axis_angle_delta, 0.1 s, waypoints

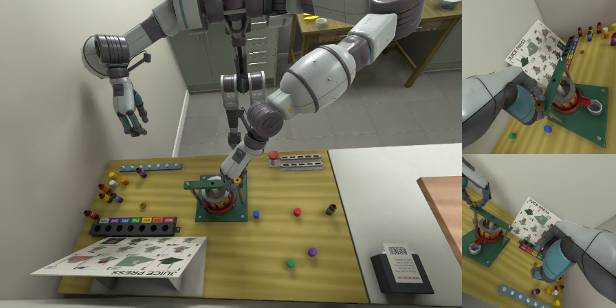R 538 -351 368, 3 0 -100, 100 0 3, 41, tips 21 27 153, 34 89 154, 9 88 155. L 710 -13 241, 1 0 -100, -71 70 -1, 16, tips 20 -40 153, 34 -76 154, 8 -77 153. Base. Camera 1045 54 899, -55 -12 -82, -2 99 -13

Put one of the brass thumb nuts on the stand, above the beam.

right position: 0.0 0.0 0.0; rotation: -0.22 0.98 -0.05 0.8; gripper: 4.1; thumb: 0.0 0.0 0.0; index: 0.0 0.0 0.0; middle: 0.0 0.0 0.0
left position: 0.1 0.0 0.0; rotation: -0.02 0.00 -1.00 18.9; gripper: 0.1; thumb: 0.5 -2.4 -0.8; index: -0.3 1.4 -0.5; middle: 0.0 1.0 -0.4
base: 0.0 0.1 0.0
